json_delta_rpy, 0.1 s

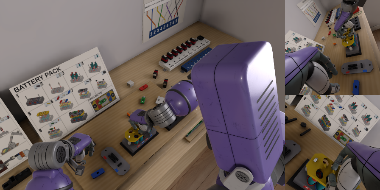R 482 -38 97, 1 -2 -100, 100 4 1, 3, tips 18 33 107, 18 58 108, 6 45 62, -10 43 56. L 487 208 184, 0 0 -100, -46 89 0, 19, tips 15 -30 124, 24 -63 125, 6 -64 125, -10 -40 66. Base. Camera 108 333 889, 47 -49 -73, -70 -71 3

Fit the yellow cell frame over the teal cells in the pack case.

{"right": {"position": {"x": 0.1, "y": 0.0, "z": -2.4}, "grip": 0.00}}
